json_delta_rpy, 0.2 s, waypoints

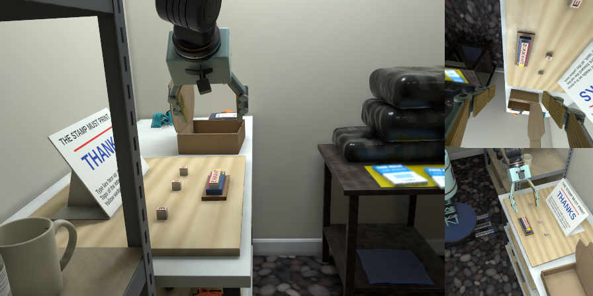R 515 -665 220, 1 -71 -70, 100 1 0, 123. Base. Camera 400 250 400, 10 -96 -28, -99 -9 -5

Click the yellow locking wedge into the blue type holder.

{"arm": {"position": {"x": 0.0, "y": 0.0, "z": -1.0}, "grip": 0.92}, "base": {"forward": -0.1, "left": 0.0, "turn_left": 0.0}}
